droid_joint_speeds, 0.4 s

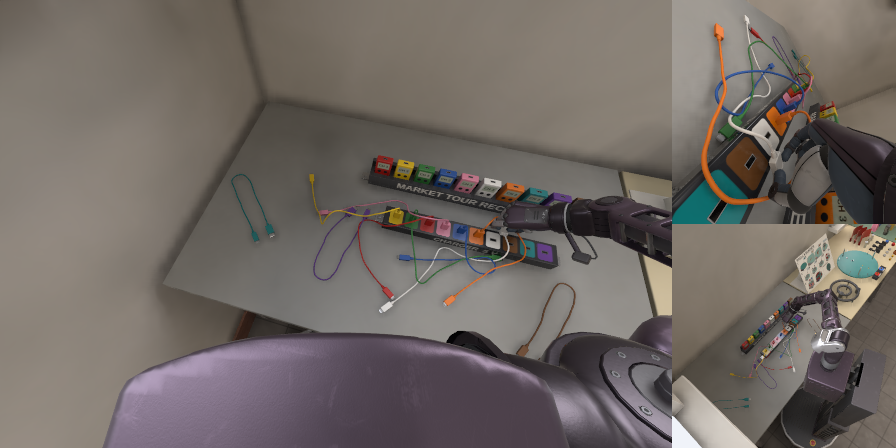R joints 56 74 -100 68 158 -45 -132, 408 -414 832, 27 -1 -96, 25 97 6, 6, tips 14 25 91, 16 49 93, 5 37 53, -9 36 47, -18 35 43. Torso joints 731. Base. Head 0 63. Camera 113 -3 1432, 45 0 -89, 0 -100 0

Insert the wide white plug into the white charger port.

[-0.10, -0.04, 0.08, -0.05, 0.01, 0.00, -0.04, 1.00, -0.001, -0.003, 0.001, -0.001, 0.002, 0.000, 0.000, 0.000, 0.003, 0.000, 0.000, 0.000, 0.002, 0.000, 0.002, -0.002, 0.000, 0.000, 0.000, 0.00, 0.00]
